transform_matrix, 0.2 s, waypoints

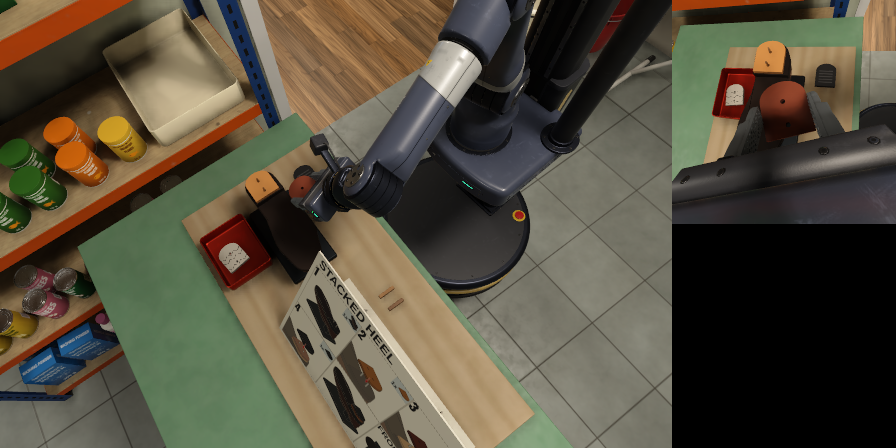R 538 -42 242, 19 -66 -73, -96 -28 0, 55. Base. Camera 678 329 955, -18 -36 -92, -78 62 -9
matrix: 0.207 -0.960 0.190 0.538 -0.699 -0.281 -0.658 -0.042 0.685 0.003 -0.729 0.242; gripper: 0.055
base: 0.000 0.000 0.000

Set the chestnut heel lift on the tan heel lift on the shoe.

matrix: 0.098 -0.991 0.090 0.552 -0.719 -0.133 -0.682 -0.063 0.688 0.002 -0.726 0.226; gripper: 0.030
